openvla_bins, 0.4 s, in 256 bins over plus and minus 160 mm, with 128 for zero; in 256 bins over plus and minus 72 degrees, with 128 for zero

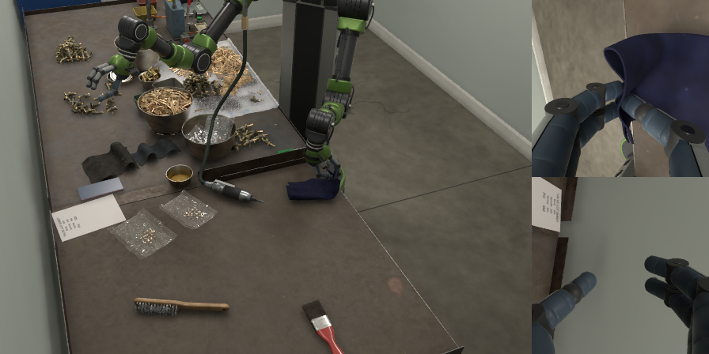R -543 -278 1771, -57 76 -32, -21 -51 -83, 45, tips 0 -32 145, 12 31 146, -12 31 146. L 238 -6 1930, 54 63 56, -83 50 24, 0, tips 0 8 145, 12 -5 148, -12 -5 148. Camera 1286, 2 -77 -64

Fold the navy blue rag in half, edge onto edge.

128 128 128 128 128 128 92 128 128 128 128 128 128 128 128 128 121 129 128 128 138 114 0 128 128 128 128 128 128 128 128 128
